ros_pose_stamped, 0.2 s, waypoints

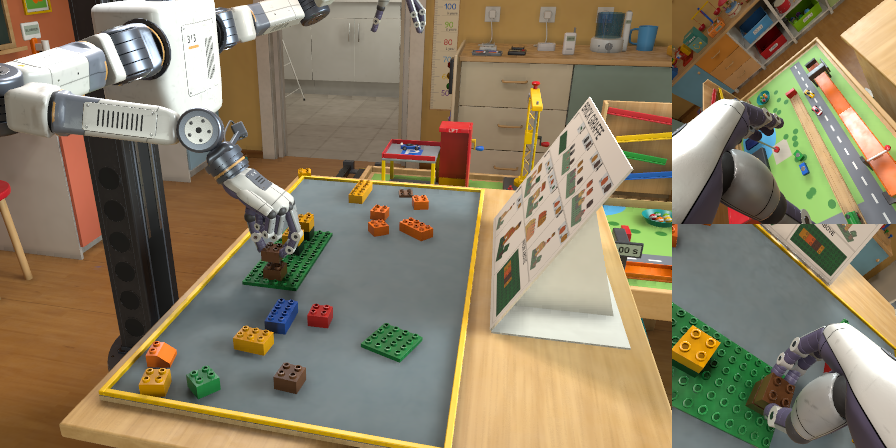R 465 -469 69, -1 0 -100, 100 -1 -1, 25, tips 14 27 124, 24 67 125, 6 67 125, -10 43 56, -22 42 51. L 538 301 337, 0 0 -100, -100 0 0, 96, tips 15 12 123, 21 -106 124, 4 -106 125, -13 -107 122, -28 -104 102. Camera 807 -1339 517, -24 88 -40, 97 25 -1
right_pose: {position: {x: 0.4646, y: -0.4686, z: 0.0690}, orientation: {x: -0.712, y: -0.702, z: 0.002, w: 0.002}}
right_gripper: {position: 0.0254}
right_thumb: {thumb_x: 0.0145, thumb_y: 0.0268, thumb_z: 0.1242}
right_index: {index_x: 0.0240, index_y: 0.0671, index_z: 0.1254}
right_middle: {middle_x: 0.0056, middle_y: 0.0672, middle_z: 0.1253}
right_ring: {ring_x: -0.0101, ring_y: 0.0431, ring_z: 0.0559}
right_little: {little_x: -0.0218, little_y: 0.0417, little_z: 0.0513}
left_pose: {position: {x: 0.5377, y: 0.3013, z: 0.3367}, orientation: {x: 0.707, y: -0.707, z: 0.000, w: 0.000}}
left_gripper: {position: 0.0960}
left_thumb: {thumb_x: 0.0151, thumb_y: 0.0120, thumb_z: 0.1231}
left_index: {index_x: 0.0211, index_y: -0.1057, index_z: 0.1242}
left_middle: {middle_x: 0.0040, middle_y: -0.1062, middle_z: 0.1253}
left_ring: {ring_x: -0.0125, ring_y: -0.1069, ring_z: 0.1216}
left_little: {little_x: -0.0281, little_y: -0.1044, little_z: 0.1022}

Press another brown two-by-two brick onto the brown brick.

right_pose: {position: {x: 0.4662, y: -0.4697, z: 0.0645}, orientation: {x: -0.709, y: -0.705, z: -0.002, w: 0.000}}
right_gripper: {position: 0.0104}
right_thumb: {thumb_x: 0.0188, thumb_y: 0.0593, thumb_z: 0.1106}
right_index: {index_x: 0.0216, index_y: 0.0493, index_z: 0.1195}
right_middle: {middle_x: 0.0051, middle_y: 0.0503, middle_z: 0.1183}
right_ring: {ring_x: -0.0102, ring_y: 0.0434, ring_z: 0.0556}
right_little: {little_x: -0.0212, little_y: 0.0408, little_z: 0.0521}
left_pose: {position: {x: 0.5378, y: 0.3015, z: 0.3367}, orientation: {x: 0.707, y: -0.707, z: 0.000, w: 0.000}}
